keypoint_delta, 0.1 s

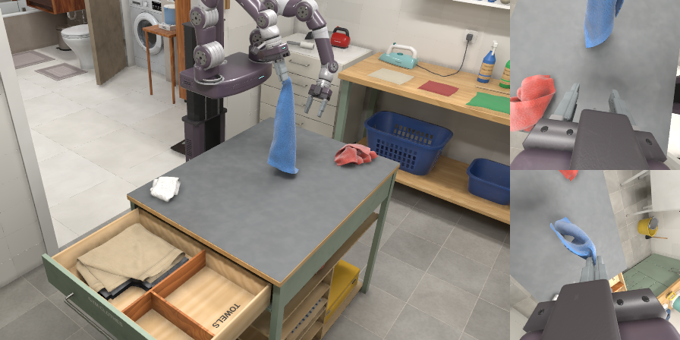R 136 615 1686, 34 91 -24, 61 -40 -69, 5. L 307 869 1936, -30 83 -47, -84 1 55, 57. Base. Camera 1911, 2 52 85, 100 -4 0

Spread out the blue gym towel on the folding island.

R504491494506498499505494488 L498504495499493488502492492
